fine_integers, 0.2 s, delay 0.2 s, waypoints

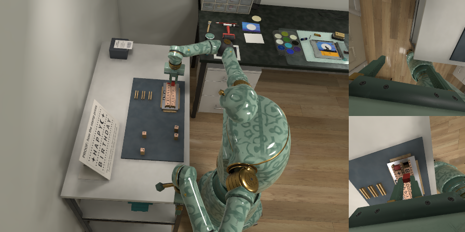R 449 -417 918, 0 1 -100, -100 -3 0, 19. L 348 307 1011, 0 -1 -100, 0 -100 1, 110. Base. Camera 398 752 2165, 1 -59 -80, -99 -11 7
44949,-41677,91803,-22405,21834,115,1878,34847,30662,101118,31352,57,63,11000,0,0,0

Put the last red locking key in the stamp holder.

44802,-44370,91370,-23023,21290,43,0,34902,30663,101111,31362,55,74,11000,3,49,0
